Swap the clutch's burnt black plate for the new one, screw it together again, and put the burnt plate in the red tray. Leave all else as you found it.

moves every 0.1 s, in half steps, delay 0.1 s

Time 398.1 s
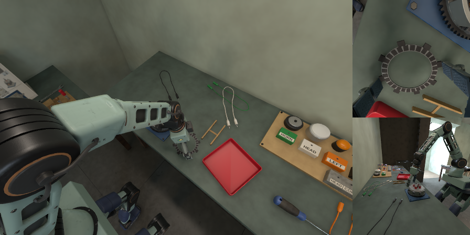C557 R499667322521598502491500600127e451538269

hold
R500492500500500500493
R502476499500500500504
R502446499
R505422497
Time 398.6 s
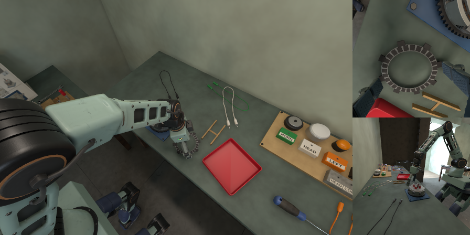C557 R499664322521598502491500600127e450537268

R519416489499504503500
R537426477499508503500
R561450462501512502500
R579472452500514500500
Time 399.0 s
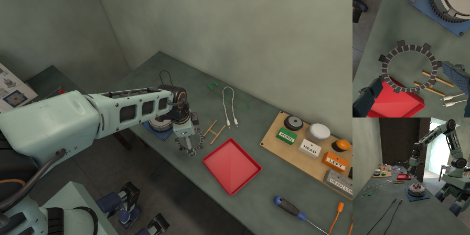C557 R505647319520598502495499600127e445532260

R587484447500514500500
R589484446500516500500
R587482447499516498500
R587482447499516498500
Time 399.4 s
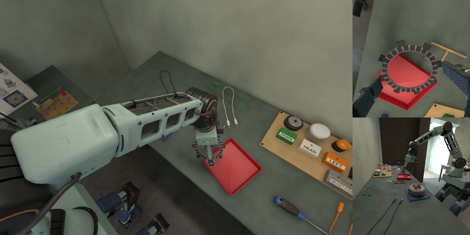C557 R524643307520598499506499600127e451534256

R579486450499514498500
R571486455499512498500
R553490468499508498500
R533494482501506497500
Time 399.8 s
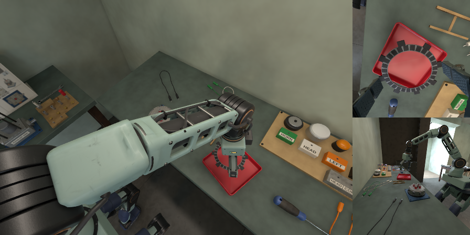C557 R540640296520598497516500599127e458538254

R513498491
R505498497
hold
hold
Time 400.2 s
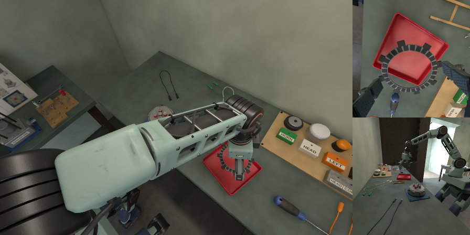C557 R543639295521598497518499598127e460539253

R498512501
R500526500
R504546499
R504562499
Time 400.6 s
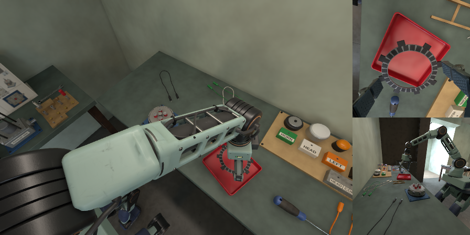C557 R543643294521598497518500598127e460540254

R503566501
R503560501500500500500
R502558499
R500554500
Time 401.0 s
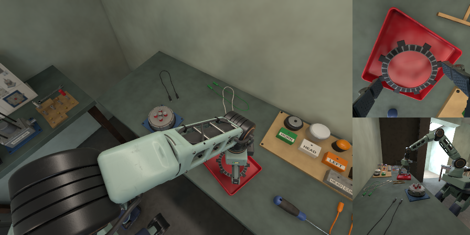C557 R544655294520598497518500598127e465545255

R498544501
R500530500
R500514500
hold
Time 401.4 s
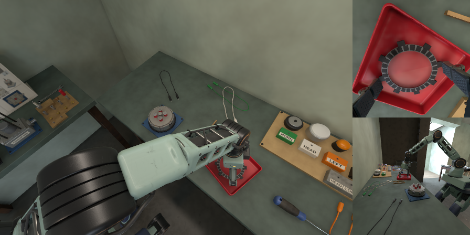C557 R544665294520598497518500598127e469548257

hold
hold
R499502498
R500504500
R502508499
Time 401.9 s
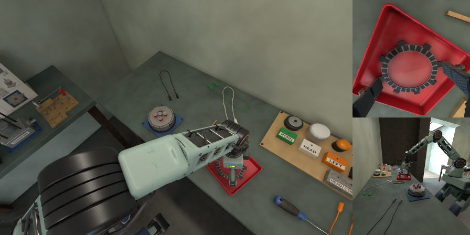C557 R544666295520598497518500598127e469548257

R500510500
R500510500
R500500500
hold
